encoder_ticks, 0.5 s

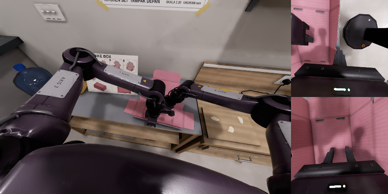R joints 77 27 -105 87 -50 0 61, 483 -13 17, 2 36 -93, 100 -5 0, 36. L joints 88 18 -108 109 -71 -5 87, 351 19 71, -4 -3 -100, -100 5 4, 0. Torso joints 754. Base. Head 13 54. Camera 123 15 655, 57 13 -81, 22 -98 0
2928,2351,854,3033,1480,2045,2738,36,3055,2255,817,3292,1241,1989,3040,0,754,0,0,2048,2191,2666

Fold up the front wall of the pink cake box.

2915,2344,846,3019,1490,2042,2731,36,3032,2327,837,3260,1316,1938,2924,0,757,0,0,2048,2191,2666
